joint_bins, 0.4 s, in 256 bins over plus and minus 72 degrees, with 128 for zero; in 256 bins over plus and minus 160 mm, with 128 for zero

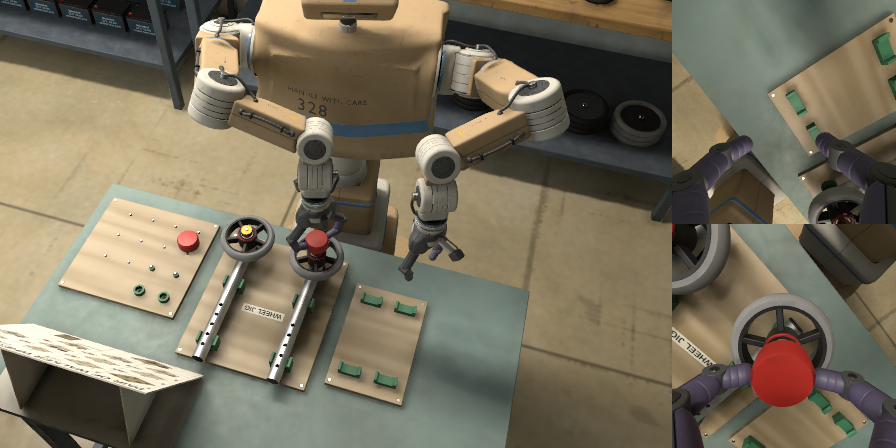R joints 113 -9 -108 89 -69 22 62, 346 -12 125, 0 0 -100, -60 80 0, 45, tips 0 -32 132, 0 30 130. L joints 124 24 -119 102 -69 25 -53, 400 220 171, 0 0 -100, 79 -62 0, 57, tips 0 37 146, 0 -36 147. Torso joints 503. Base. Camera 1173 145 1344, -59 -8 -81, -15 99 1

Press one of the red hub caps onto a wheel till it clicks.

123 129 126 131 131 121 129 60 128 128 128 128 128 128 128 128 128 128 128 128 128 116 128 128 128 128 128 128 128 128 128 128
